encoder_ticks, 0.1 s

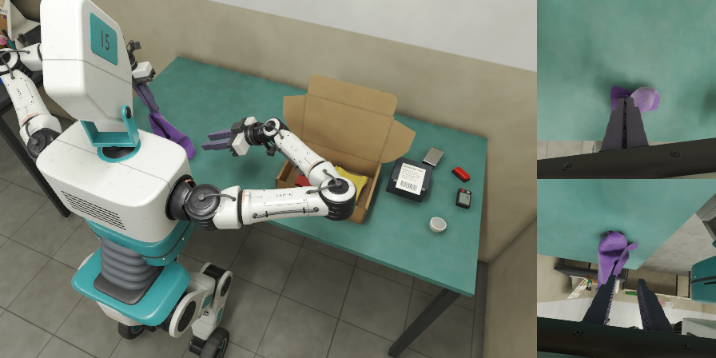R joints 101 67 -105 123 -34 42 -67, 355 -56 149, -7 88 -47, -100 -8 0, 36. L joints 120 58 -102 115 114 -82 -104, 412 197 158, 9 -24 -97, 33 -91 26, 3. Torso joints 258. Base. Camera -360 -579 1018, 58 25 -77, 40 -91 1
3198,2811,853,3452,1659,2530,1286,36,3417,2713,887,3355,3343,1119,864,3,258,0,0,2048

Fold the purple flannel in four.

3199,2811,853,3452,1659,2530,1287,36,3407,2731,874,3361,3316,1119,877,3,258,0,0,2048
